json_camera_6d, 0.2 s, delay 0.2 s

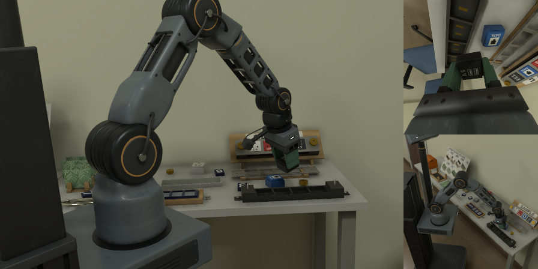R 239 69 1130, 27 86 44, -46 -29 84, 44. Base. Camera 458, -6 -97 -24
{"arm": {"position": [0.239, 0.069, 1.130], "rotation": [-0.846, 0.432, -0.313, -0.458, -0.286, 0.842], "gripper": 0.044}, "base": [0.000, 0.000, 0.000]}

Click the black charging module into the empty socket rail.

{"arm": {"position": [0.315, 0.090, 1.107], "rotation": [-0.996, 0.089, 0.012, -0.012, -0.263, 0.965], "gripper": 0.034}, "base": [0.000, 0.000, 0.000]}
